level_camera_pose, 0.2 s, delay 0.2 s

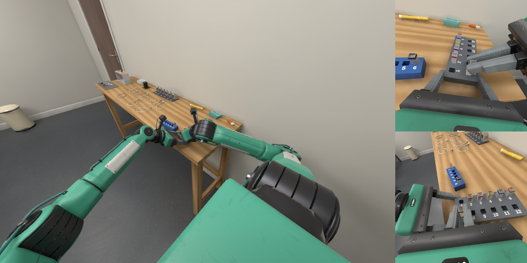R -67 442 542, -47 59 65, 81 -1 59, 12. L -91 482 547, 69 53 50, 59 -1 -81, 80. Camera 502, 0 62 78, 100 0 0
R483611385453559565581499559012 L477621387569553550559499419080

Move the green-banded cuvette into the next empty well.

R483613385453559565581499559000 L477621387569552550559499419070
